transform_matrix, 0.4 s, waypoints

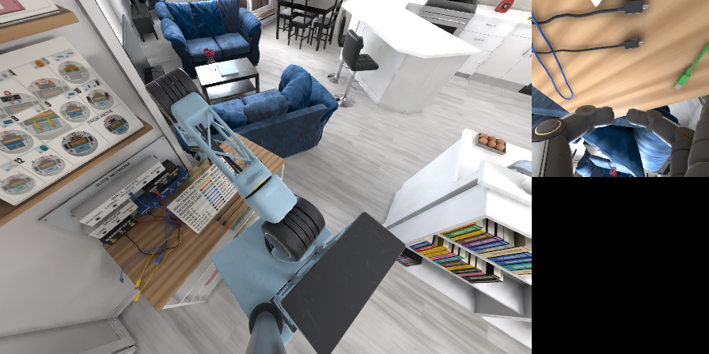R 824 -87 945, 26 -32 -91, 43 88 -19, 16, tips 0 -21 158, 30 123 158, 0 18 160, -30 125 156. Base. Camera -7 157 1898, 41 -35 -84, -65 -76 0
matrix: -0.862 0.434 0.260 0.824 0.346 0.880 -0.325 -0.087 -0.370 -0.190 -0.909 0.945; gripper: 0.016; thumb: 0.000 -0.021 0.158; index: 0.030 0.123 0.158; middle: 0.000 0.018 0.160; ring: -0.030 0.125 0.156
base: 0.000 0.000 0.000

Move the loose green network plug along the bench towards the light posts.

matrix: -0.486 0.873 0.038 0.803 0.802 0.463 -0.378 -0.077 -0.347 -0.153 -0.925 0.932; index: 0.030 0.125 0.156
